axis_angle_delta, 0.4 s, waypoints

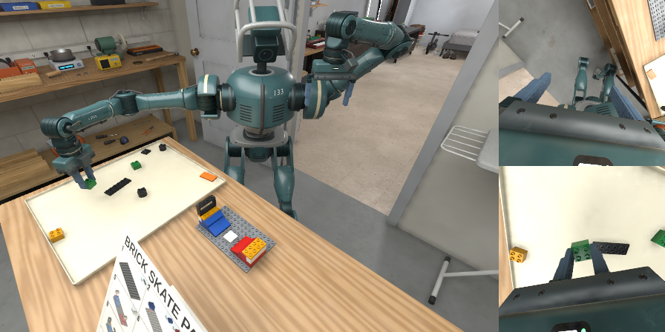R 394 -603 81, -1 0 -100, -98 20 1, 31. L 296 192 321, 0 0 -100, 0 -100 0, 110. Base. Camera 1036 -52 626, -80 0 -60, 0 100 0

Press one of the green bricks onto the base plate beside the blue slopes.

right position: 3.1 14.5 4.3; rotation: 0.01 0.02 1.00 15.1; gripper: 0.0
left position: 0.0 0.0 0.0
base: 0.0 0.0 0.0
